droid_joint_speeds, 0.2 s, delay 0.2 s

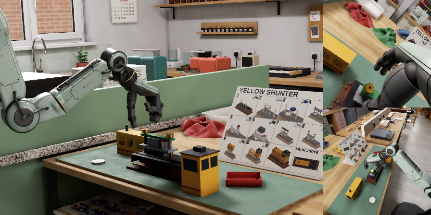R joints 26 6 115 11 -82 -15, 571 -178 185, 6 -1 -100, 99 -16 6, 75, tips 19 9 149, 31 103 150, 8 103 150, -13 49 79. Torso joints 787. Camera -829 -1331 532, 78 60 -17, 60 -80 -4

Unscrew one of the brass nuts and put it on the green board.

[0.00, -0.01, -0.02, 0.00, 0.03, -0.01, 0.38, -0.001, 0.014, 0.000, 0.000, -0.016, 0.000, 0.000, -0.018, 0.000, 0.000, 0.000, 0.000, 0.000]
